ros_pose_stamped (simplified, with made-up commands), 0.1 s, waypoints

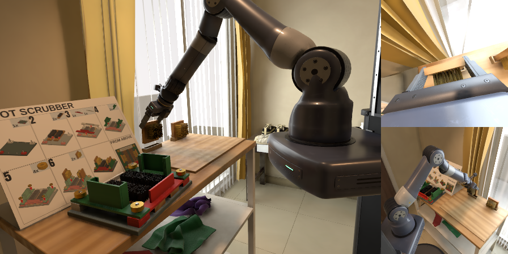R 552 -441 130, 55 -38 -74, -60 -80 -3, 89. Base. Camera 417 587 314, -4 -98 -20, -100 5 -6
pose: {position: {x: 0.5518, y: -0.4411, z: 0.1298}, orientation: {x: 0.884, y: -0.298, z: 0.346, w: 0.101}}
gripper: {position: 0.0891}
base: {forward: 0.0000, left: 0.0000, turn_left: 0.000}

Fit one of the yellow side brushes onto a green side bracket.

pose: {position: {x: 0.5361, y: -0.3878, z: 0.1767}, orientation: {x: 0.833, y: -0.383, z: 0.370, w: 0.147}}
gripper: {position: 0.0796}
base: {forward: 0.0000, left: 0.0001, turn_left: 0.001}
